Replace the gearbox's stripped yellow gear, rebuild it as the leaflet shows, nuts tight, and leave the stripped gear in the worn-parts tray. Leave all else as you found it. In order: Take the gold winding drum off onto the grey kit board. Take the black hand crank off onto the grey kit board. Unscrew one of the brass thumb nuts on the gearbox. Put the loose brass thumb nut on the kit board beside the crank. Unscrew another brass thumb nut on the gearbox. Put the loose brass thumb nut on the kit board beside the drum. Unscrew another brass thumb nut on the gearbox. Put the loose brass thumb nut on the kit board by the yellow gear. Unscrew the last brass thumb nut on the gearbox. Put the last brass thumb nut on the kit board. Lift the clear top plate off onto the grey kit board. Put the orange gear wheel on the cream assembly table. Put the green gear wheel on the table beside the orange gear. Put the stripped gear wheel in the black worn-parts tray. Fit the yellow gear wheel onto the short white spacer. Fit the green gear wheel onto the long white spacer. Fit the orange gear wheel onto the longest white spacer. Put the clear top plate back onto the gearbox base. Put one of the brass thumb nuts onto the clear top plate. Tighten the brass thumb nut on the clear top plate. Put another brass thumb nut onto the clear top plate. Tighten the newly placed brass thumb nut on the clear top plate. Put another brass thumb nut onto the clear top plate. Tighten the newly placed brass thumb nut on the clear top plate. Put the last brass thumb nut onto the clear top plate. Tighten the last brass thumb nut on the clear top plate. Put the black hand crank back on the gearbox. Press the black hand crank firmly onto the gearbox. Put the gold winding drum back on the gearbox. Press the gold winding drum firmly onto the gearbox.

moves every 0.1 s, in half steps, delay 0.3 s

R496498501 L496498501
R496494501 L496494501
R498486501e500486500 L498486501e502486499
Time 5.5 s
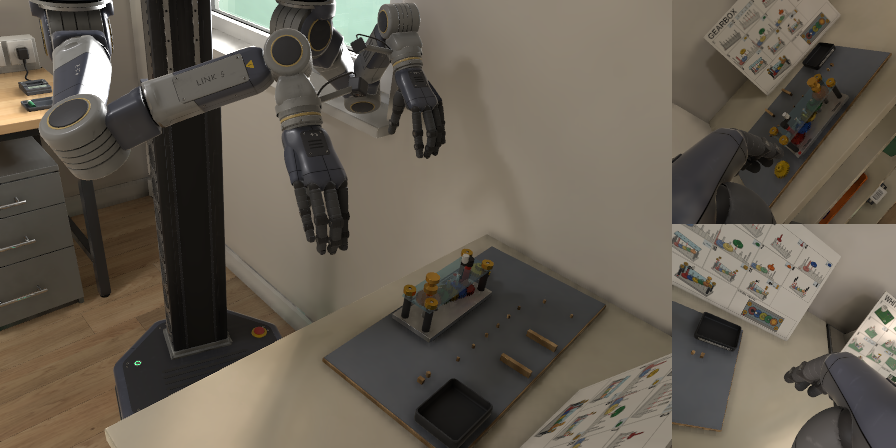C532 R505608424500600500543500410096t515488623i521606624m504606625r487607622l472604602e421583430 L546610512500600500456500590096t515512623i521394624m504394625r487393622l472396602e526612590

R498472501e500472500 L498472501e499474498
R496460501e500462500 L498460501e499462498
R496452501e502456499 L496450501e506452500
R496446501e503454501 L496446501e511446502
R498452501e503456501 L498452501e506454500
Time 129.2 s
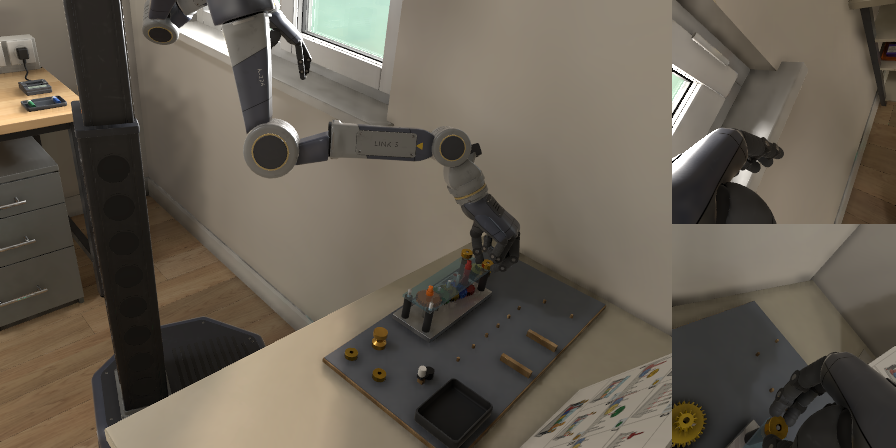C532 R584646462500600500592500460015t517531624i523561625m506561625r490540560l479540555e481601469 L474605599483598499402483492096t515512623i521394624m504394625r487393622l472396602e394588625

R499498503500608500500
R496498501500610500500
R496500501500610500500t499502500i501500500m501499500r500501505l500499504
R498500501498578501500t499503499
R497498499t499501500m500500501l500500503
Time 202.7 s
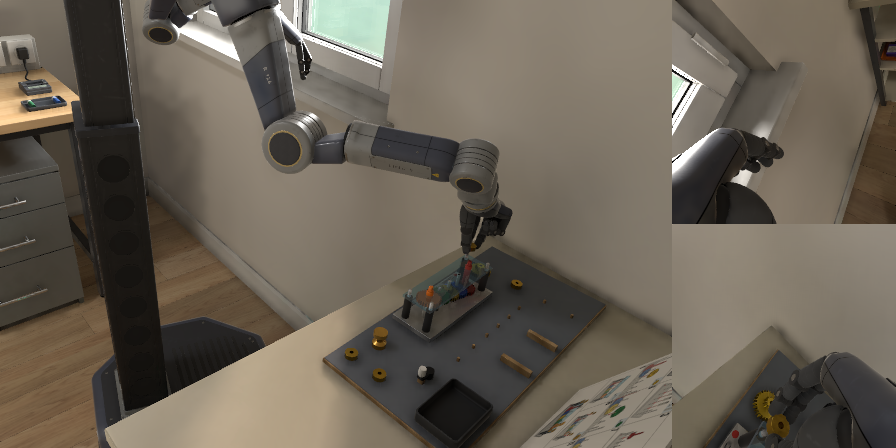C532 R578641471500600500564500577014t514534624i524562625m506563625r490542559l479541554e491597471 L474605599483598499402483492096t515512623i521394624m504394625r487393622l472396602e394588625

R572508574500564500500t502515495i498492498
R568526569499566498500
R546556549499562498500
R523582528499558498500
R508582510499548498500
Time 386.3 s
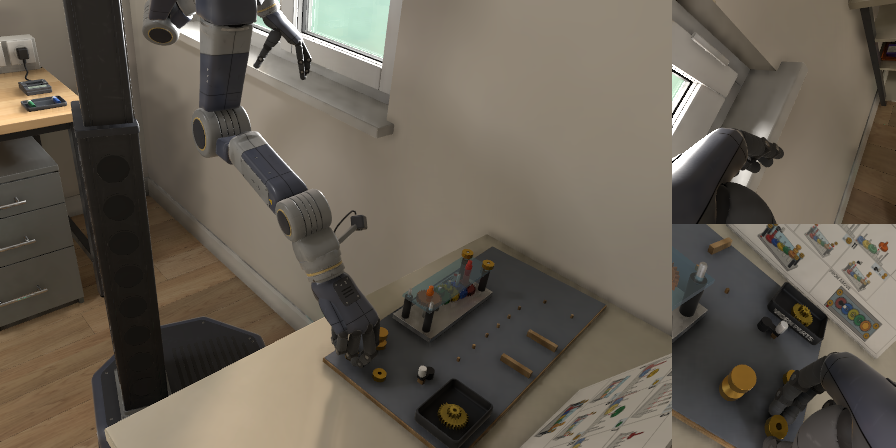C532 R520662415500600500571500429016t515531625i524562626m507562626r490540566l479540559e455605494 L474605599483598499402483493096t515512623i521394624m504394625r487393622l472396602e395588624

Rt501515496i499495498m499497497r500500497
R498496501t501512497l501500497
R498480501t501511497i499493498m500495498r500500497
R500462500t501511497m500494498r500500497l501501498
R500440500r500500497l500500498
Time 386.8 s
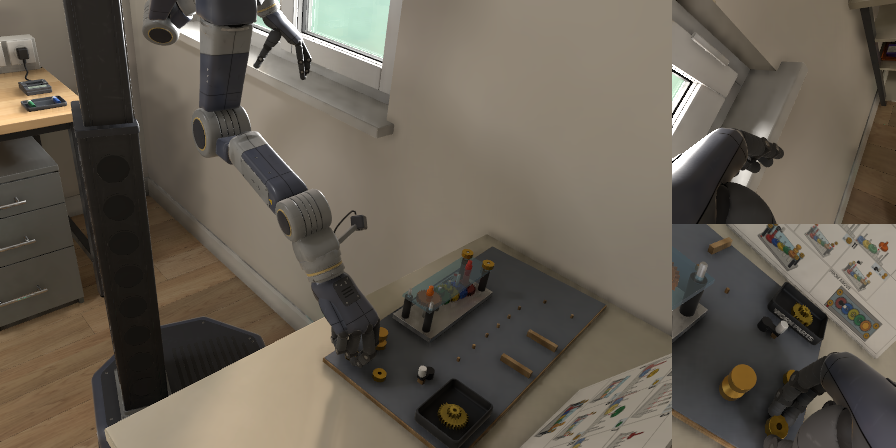C532 R520662415500600500571500429014t515533624i524562626m506562625r490540564l479540557e455605494 L474605599483598499402483493096t515512623i521394624m504394625r487393622l472396602e395588624

R507426506t501512496r500500497l500500498
R522422524500502500500t501513496i499493498r500500497l500500498
R540430541t501514496i499492498m500494498l500501498
R557456556501502502500t501515495m500493497r500501498l500501498
R566480565l500501498
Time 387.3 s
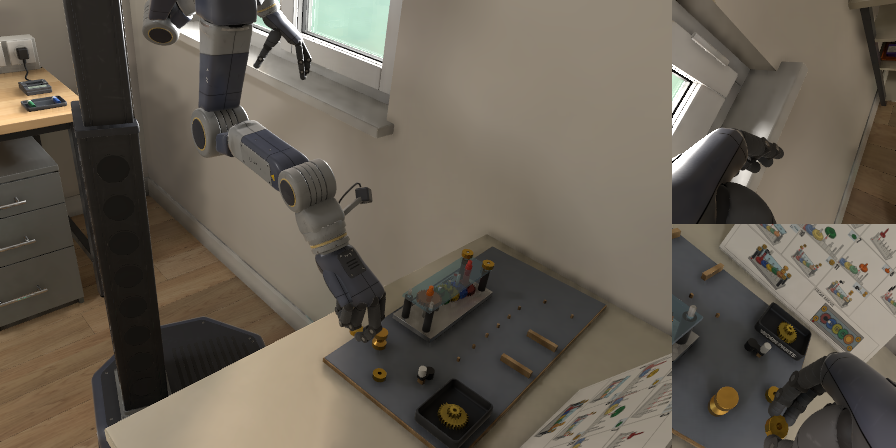C532 R523645417501600500570499429014t515532624i524561626m506562625r490540559l479540554e455605494 L474605599483598499402483493096t515512623i521394624m504394625r487393622l472396602e395588624

R570492568500502500500i498492497r499501498
R564500564l500501499
R548510549502502499500
R530514530r500502499
R511514513
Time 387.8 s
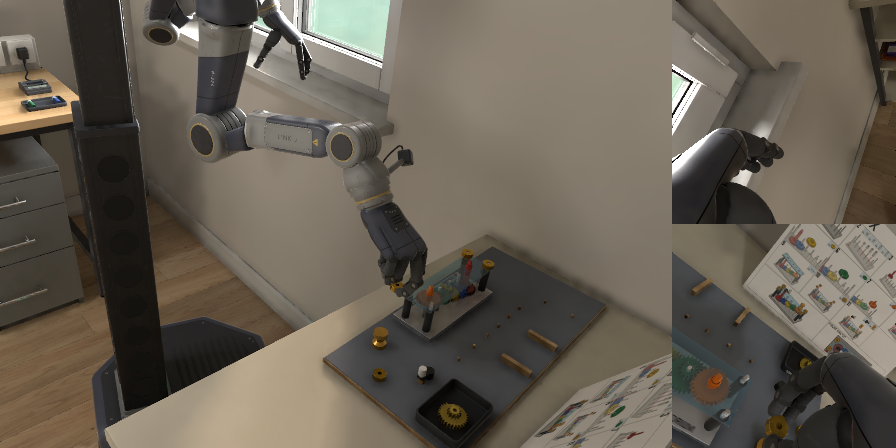C532 R541639435500600499569500428014t515533624i524561626m506562625r490541557l478541551e456605490 L474605599483598499402483493096t515512623i521394624m504394625r487393622l472396602e395588624

R501512502
hold
hold
hold
hold
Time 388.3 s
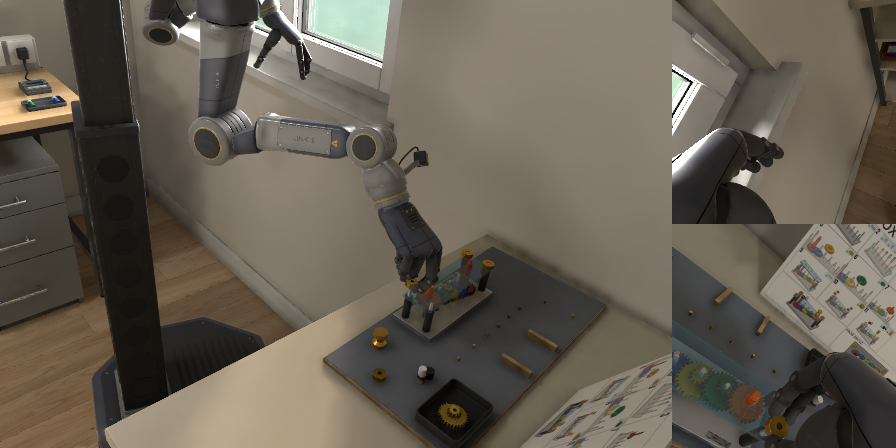C532 R545643439500600500568500427014t515533624i524561625m506562625r490543556l478542551e456605489 L474605599483598499402483493096t515512623i521394624m504394625r487393622l472396602e395588624

hold
R500498500
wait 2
R497502499
R496504501
R496506501
R498506501
R497508499
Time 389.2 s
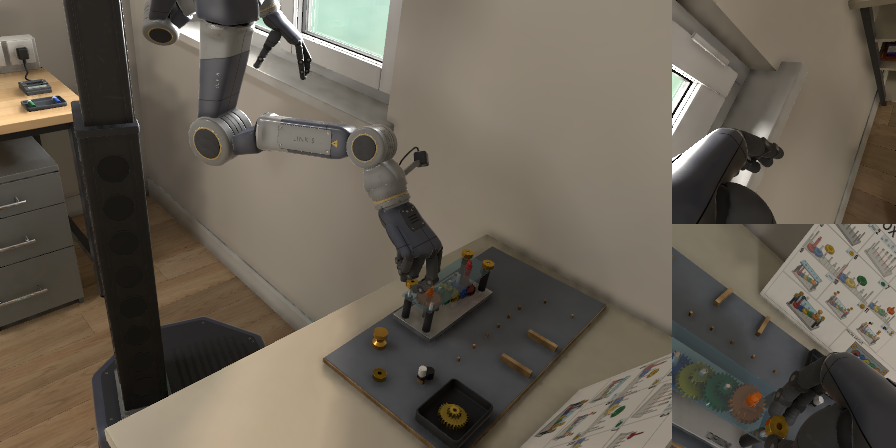C532 R545643439500600500568500427014t515533624i524561625m506562625r490543556l478542551e456605489 L474605599483598499402483493096t515512623i521394624m504394625r487393622l472396602e395588624

R497508499
R497508499t503515495i498491497
R499506498
hold
hold
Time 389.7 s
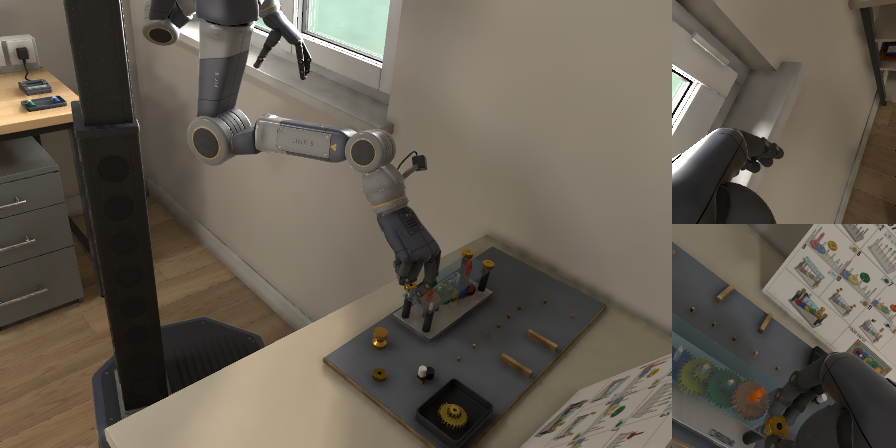C532 R545645439500600500568500427014t515533624i524561625m506562625r490543556l478542551e456605489 L474605599483598499402483493096t515512623i521394624m504394625r487393622l472396602e395588624

R497498499500538500500
R499498498500574500500
R499496498500592500500
R500496500500602500500e569496449
R500498500498608501500
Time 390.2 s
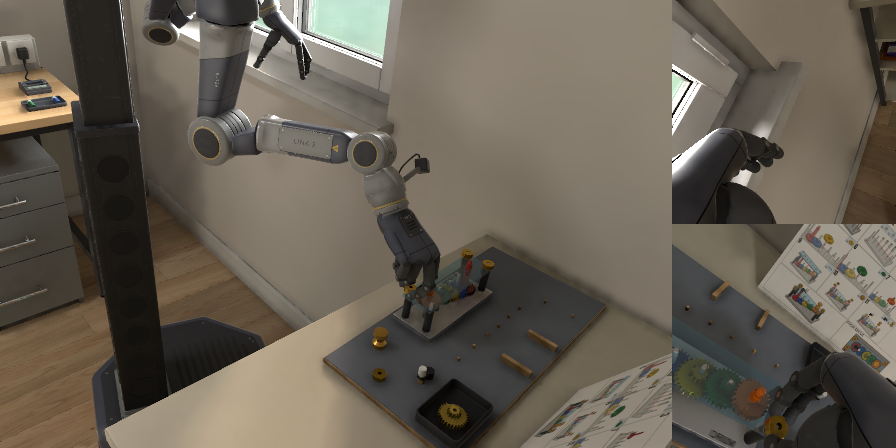C532 R545646439500600501553501415014t516532624i524561625m506561625r490543556l478542551e458606487 L474605599483598499402483492096t515512623i521394624m504394625r487393622l472396602e395588624

R498498501500610500500
R499498503500584500500t501508498i499496499m500497499
R500500500501538502500t500501500i500501500m500501500
R497500499502484499500t500499500i500502500m500502500
R497496499502432499500t500498500i500503500m500503500
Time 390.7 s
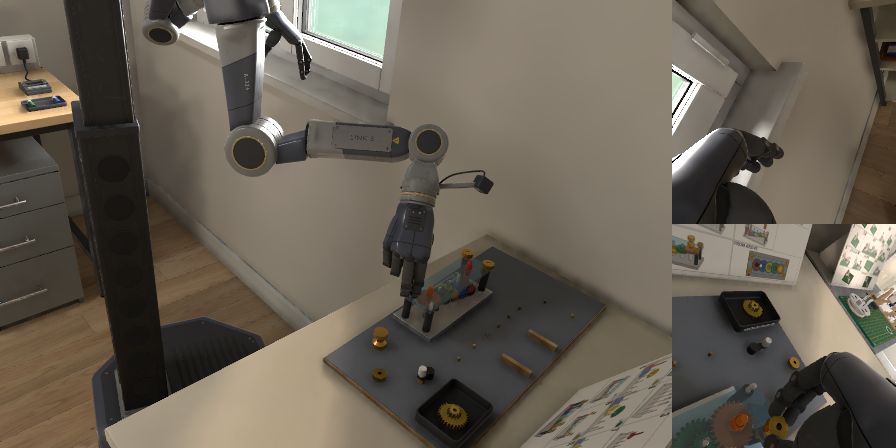C532 R545646439500600499460499408014t515532624i523561625m506561625r490543556l478542551e480602476 L474605599483598499402483493096t515512623i521394624m504394625r487393622l472396602e394588624

R497496499502402499500t500497500i500504500m500504500
R497496497500392500500i500503500
R499496496500394500500t500498500m500501500
R499498498499404498500r500499502l500500502
R499500498499418498500t500504500i500496500m500496500r500497510l501497509
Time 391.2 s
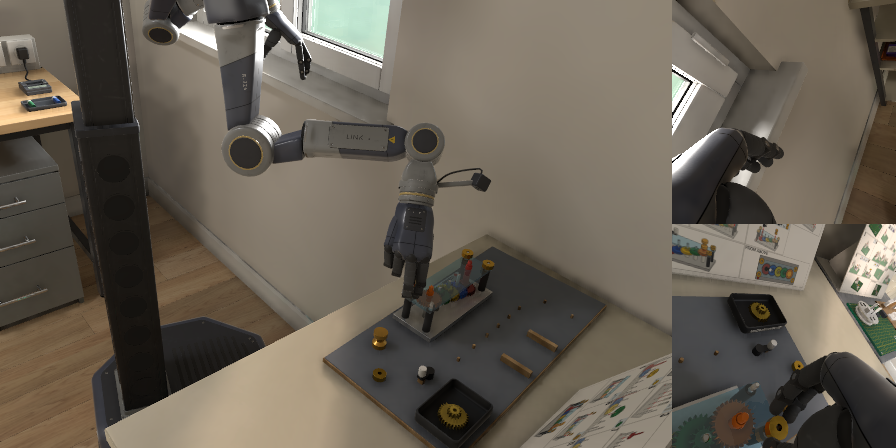C532 R545645439500600501505501400022t515529625i523565626m506566625r490543556l478542551e465605482 L474605599483598499402483493096t515512623i521394624m504394625r487393622l472396602e394588624

R499502498499450498500t500505499i500498499m500499499l501497508
R498502501t501509498i500496499m500497499r500499505l501498504
R498502501t501514496i499495498m500496498r500501498l500500498
R499500498499508498500t501514496i499495499m500495499r500500497l501500497
R499498498500538500500i499495499r500500497
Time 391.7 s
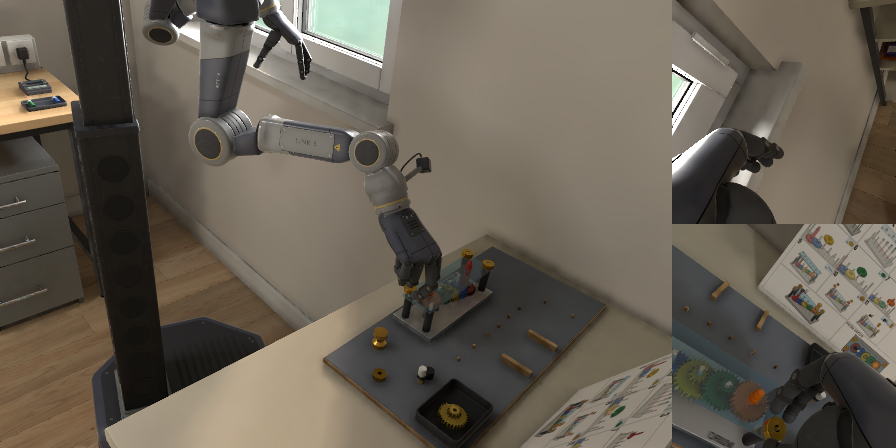C532 R545645439499600500568501427019t515530624i523563625m506564625r490540565l479539559e456605489 L474605599483598498402483493096t515512623i521394624m504394625r487393622l472396602e395588624

R501498496500570500500t501513496r500500497l501501498
R500498494500590500500i499494498m499495498l500500498
R499496496500602500500t502513496r500500497l500500498
R499496496498610501500r500501497l500500498e588488449
R499498498498610501500l500501498
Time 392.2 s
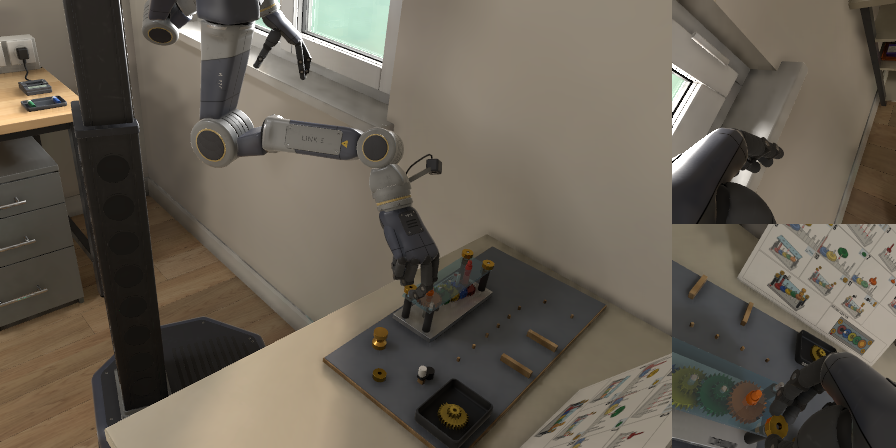C532 R545646439500600501538501407015t514533624i523562625m507563625r490540561l479540555e462606484 L474605599483598498402483493096t515512623i521394624m504394625r487393622l472396602e395588624

R497498499498586501500t501507498i500497499m500498499r500500499l500500499
R497498497500542500500t501500500i500501500m501500500r500499502l500500501
R497498497500486500500t500498500i500502500m500502500
R497498499500432500500t501498500i500503500m500503500
R497496499500400500500
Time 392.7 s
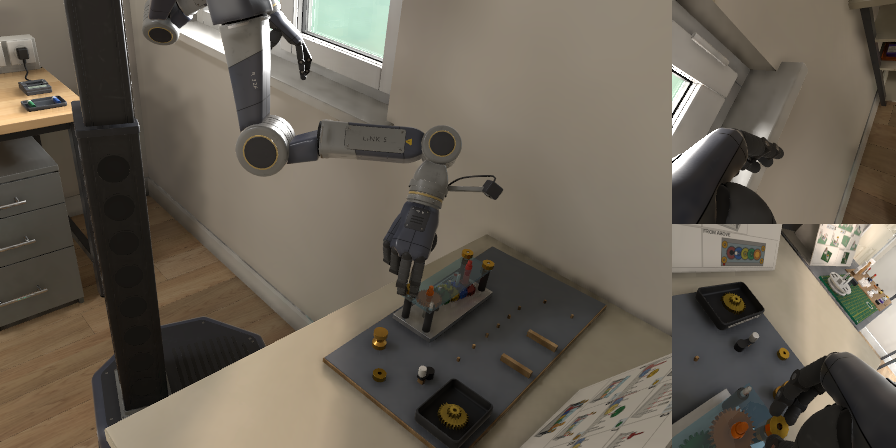C532 R545646439500600500453500412015t514532624i523562625m506562624r490541558l479540552e481602476 L475605599483598499402483493096t515512623i521394624m504394625r487393622l472396602e394588624

R497494497500392500500i500501500m500501500
R497496497500396500500
R498502501499404498500m500499500
R501504502499416498500
R500502500497450499500
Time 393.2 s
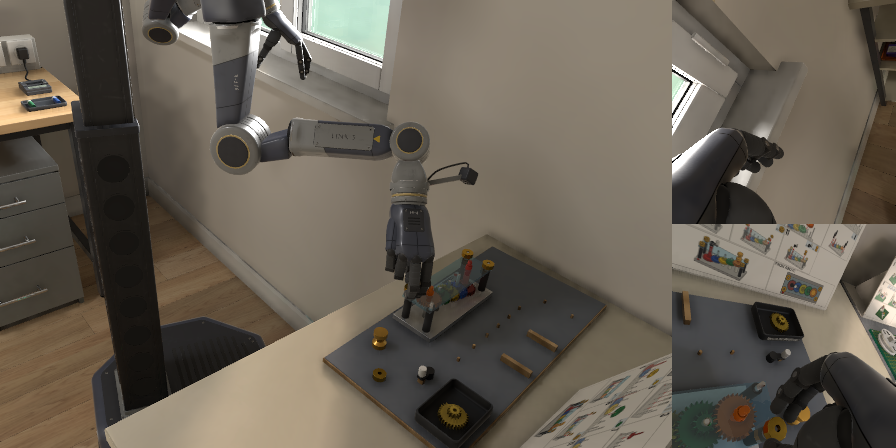C532 R545645438499600501525501403021t515529624i523565625m506565624r490540560l479540554e461605485 L474605599483598499402483493096t515512623i521394624m504394625r487393622l472396602e394588624

Rt500499500m500501500r500500502l500500502
hold
hold
R497500499i500498501m500497501r500500505l501499504
R497502499t500499501
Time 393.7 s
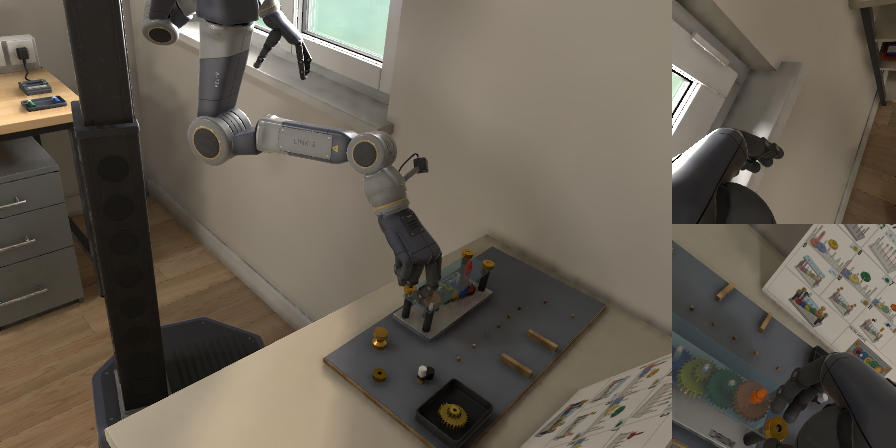C532 R545646439499600500568500427021t515529624i523565625m506565624r490540561l478540555e456605489 L474605599483598499402483493096t515512623i521394624m504394625r487393622l472396602e395588624

Rt500500501i500502500m500501500
R497500499502508499500t501506499i500499499m500499499r499500500
R499498498502538499500t500504500i500498500m500499500r499500500
R499496498500570500500t500505499i500497500m500497500
R501496496498590501500t501509497i500496499m500496499r500501498l500501498
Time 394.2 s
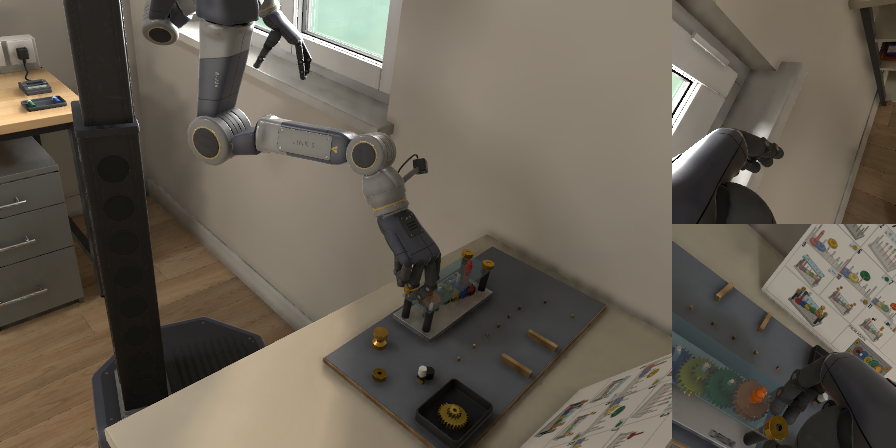C532 R545646439500600500566500425020t515529625i523564625m506564625r490540566l479539559e456605489 L474605599483598499402483493096t515512623i521394624m504394625r487393622l472396602e394588624

R499496498500600500500t502514496i499494498m500494498r500500497l501500497
R500496500500606500500l501500497e587490447
R501498497498610501500i499493498m500495498r500500497l501500497
R499498498498584501500t502506498i500497499m500498499r500501499l500501500
R499498498500540500500t501500500i500501500m500501500r500500501l500500501
